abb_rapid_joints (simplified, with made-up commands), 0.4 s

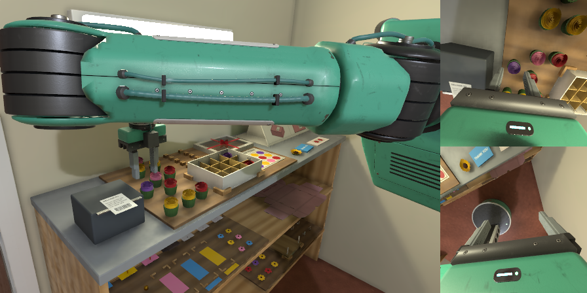R joints 144 80 -126 124 -73 100 -137, 412 -405 1074, 0 0 -100, 0 -100 0, 110. L joints 96 70 -105 105 -90 80 -132, 539 429 885, 0 -1 -100, 23 -97 1, 44. Torso joints 591. Base. Camera -106 654 1195, 77 -55 -33, -57 -82 4
T_ROB_R: MoveAbsJ [144.4,79.6,-126.1,124.3,-72.8,99.6,-136.8], v10, fine, tool0;
T_ROB_R: g_MoveTo 110.0;
T_ROB_L: MoveAbsJ [95.6,70.0,-105.2,104.5,-90.4,79.6,-132.2], v10, fine, tool0;
T_ROB_L: g_MoveTo 44.4;
Set_torso [591.0];
Set_base [0.0,0.0,0.0];

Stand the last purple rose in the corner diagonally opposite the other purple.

T_ROB_L: MoveAbsJ [95.3,69.9,-105.2,104.6,-90.5,79.4,-132.0], v10, fine, tool0;
